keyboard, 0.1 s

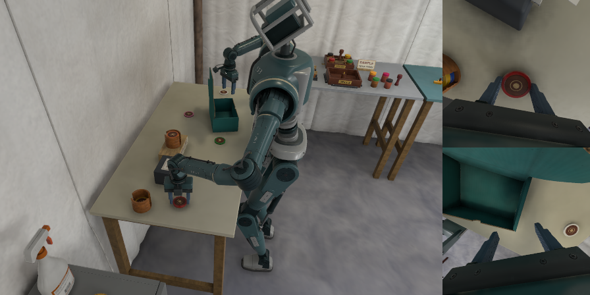R 66 859 1637, 0 100 0, -58 0 81, 75. L -146 989 889, -1 100 1, 100 1 2, 58. Base. Camera 1011, 2 62 79, 100 -3 0

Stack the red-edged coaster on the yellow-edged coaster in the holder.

R> a2 f8 w18 q1 L> a4 r20 s1 x4
